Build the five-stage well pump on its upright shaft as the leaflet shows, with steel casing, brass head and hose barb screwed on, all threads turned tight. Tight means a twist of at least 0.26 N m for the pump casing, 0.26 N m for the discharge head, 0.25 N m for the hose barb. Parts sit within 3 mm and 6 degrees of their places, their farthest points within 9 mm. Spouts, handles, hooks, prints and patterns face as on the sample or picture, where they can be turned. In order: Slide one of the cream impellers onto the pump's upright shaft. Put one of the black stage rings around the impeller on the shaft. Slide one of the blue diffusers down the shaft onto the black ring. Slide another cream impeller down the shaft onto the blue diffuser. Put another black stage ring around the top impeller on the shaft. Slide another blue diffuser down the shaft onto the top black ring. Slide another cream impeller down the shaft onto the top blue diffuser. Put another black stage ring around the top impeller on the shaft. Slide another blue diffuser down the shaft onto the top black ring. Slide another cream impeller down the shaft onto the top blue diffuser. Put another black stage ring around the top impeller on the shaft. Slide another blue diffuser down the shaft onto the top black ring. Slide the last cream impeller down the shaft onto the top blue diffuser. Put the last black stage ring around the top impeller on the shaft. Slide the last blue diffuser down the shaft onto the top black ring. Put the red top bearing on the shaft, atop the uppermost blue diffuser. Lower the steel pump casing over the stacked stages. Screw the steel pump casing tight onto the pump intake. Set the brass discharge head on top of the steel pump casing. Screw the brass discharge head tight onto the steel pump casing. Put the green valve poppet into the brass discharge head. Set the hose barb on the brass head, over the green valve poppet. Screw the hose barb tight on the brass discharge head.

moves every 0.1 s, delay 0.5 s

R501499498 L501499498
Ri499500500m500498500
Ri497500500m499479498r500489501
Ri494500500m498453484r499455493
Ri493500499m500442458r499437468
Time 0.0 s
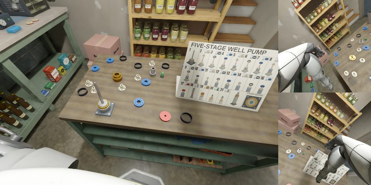C550 R545515347500600500528500596104t509490633i525612635m507613635r489613631e609474267 L420524364500600500472500404104t509510633i525388635m506387635r489387631e361518283

Rm501459454r500447443
Rm502483467r500476450
Rr501495477
Rm500499493r502499493
Rm500500495r501500497
Rt500503501i499497501
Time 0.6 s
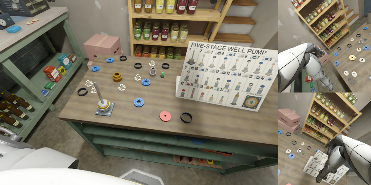C550 R545515347500600500528500596082t509490633i519612635m505564617r488567622e609474267 L420524364500600500472500404104t509510633i525388635m506387635r489387631e361518283

R500505503t501506501i500490502
R498512508501500501500t502509500i500487501
R496522516501500502500t502510500i500487500
R495530523501500503500t502510499i500490497
R494536528501500504500t502510498i500490494
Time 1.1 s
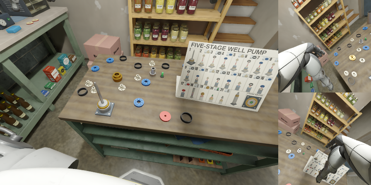C550 R545515347500600500528500596074t509490633i517612634m506547581r489543573e609474267 L420524364500600500472500404104t509510633i525388635m506387635r489387631e361518283

R492539530501500504500t502510494i500490491e495519527
R492540531502500504500t502510492i500490491e493521528
R492540532502500504500t502509490i500491494e492524528
R492541532502500504500t502510494i500496498e491526529
R492541533502500504500t502509497i500497500
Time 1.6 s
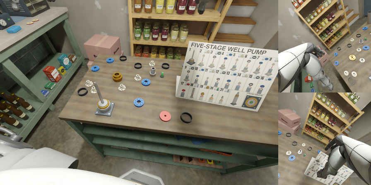C550 R543524354498600501528500596052t511503634i516595635m507547580r489543572e609478273 L420524364500600500472500404104t509510633i525388635m506387635r489387631e361518283

R492540533502500504500t500505501i500499500
R492540533502500504500t499503502i501490497m500500498r500501498
R492540533503500504500t499494501i500498500m500499500r500500499
R492540533503500504500t500497498i500499500m500500501e486532524
R492540533502500505500t500499498r500500501e484532523
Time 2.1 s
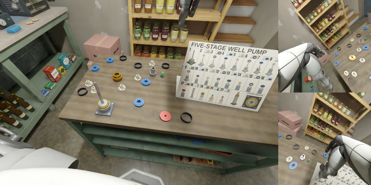C550 R538545371491600502528501596029t514519623i517580624m507547580r489543572e605490287 L420524363500600500472500404104t509510633i525388635m506387635r489387631e361518283

R492539533502501505500t501503499
R492540533502501504500t501505500
R492540533503500504500t501511498i502490497m500500498r500500499
R492540533503500504500t500501500i500500501m500500499r500500499e477538518
R493541532502500504500t500499500i500502501m500499500r500499500
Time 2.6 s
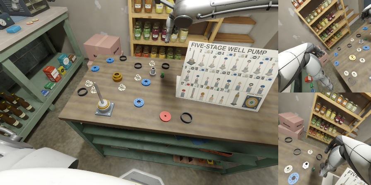C550 R533567390485599504528501596025t515520623i517575623m507547580r489543571e599506301 L420524363500600500472500404104t509510633i525388635m506387635r489387631e361518283

R493541530503501504500m500500501r500500501
R494543526503501504500
R495540521502500503500
R497536515502500503500e477533505
R499528508
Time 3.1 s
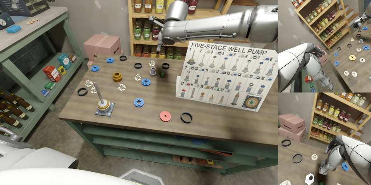C550 R528589408477597505528501596014t516529621i518571622m507547579r489544571e589525311 L420524363500600500472500404104t509510633i525388635m506387635r489387631e361519282

R500520503502501502500t500501500
R501510500
hold
hold
hold
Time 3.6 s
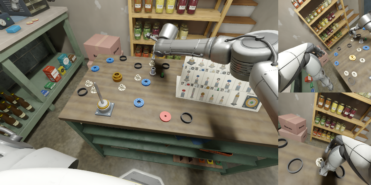C550 R524611422471596507528501596020t516525622i518576624m507547580r489544572e577545317 L420524363500600500472500404104t509510633i525388635m506387635r489387631e361519282

hold
hold
R501498497
hold
R501498497
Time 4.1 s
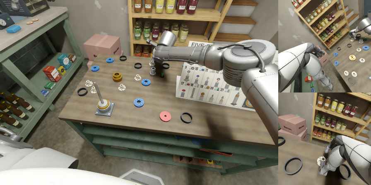C550 R524617423470595509528500596019t516526622i518576624m507547580r489544572e575549317 L420524363500600500472500404104t509510633i525388635m506387635r489387631e361518282

hold
hold
R501504499
R501509500
R501512500501500501500
R501511499t500501500i500498500
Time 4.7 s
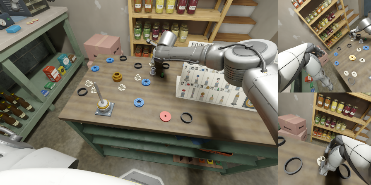C550 R524617423470595509528500596019t516526622i518576624m507547580r489544572e576549317 L420524363500600500472500404104t509510633i525388635m506387635r489387631e361518282

R501508498t500502500i500497499r500500499
R501505498500500500500t500505499i500494498m500500497r500500497
R501503498t500502500i500498500m500500501r500499500
Rt500504500i500496501m500500501r500500501
R500500498t500504501i500497501
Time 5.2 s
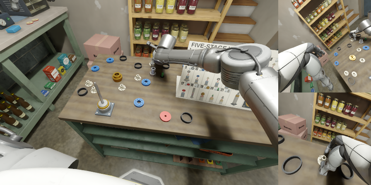C550 R524621423469595509528500596019t516526622i518576624m507547580r489544572e575552317 L420524363500600500472500404104t509510633i525388635m506387635r489387631e361518282

Ri501495500
Rt501504500i501495500
Rt501505500i501495500
Rt501505500i500495500
Rt500501500i500499500
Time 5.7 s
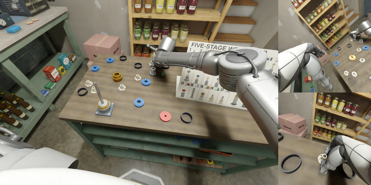C550 R524624423469595509528500596012t516530622i518571624m507547580r489543571e574554317 L420524363500600500472500404104t509510633i525388635m506387635r489387631e361518282

Rt500503498i500497498m500500499r500500499
Rt500506498i501494497m500500496r500500497
Rt500507498i501493497
Rt500505499i501495499m500500497r500500497
R501497498t500503499i500497499m500500497r500500497
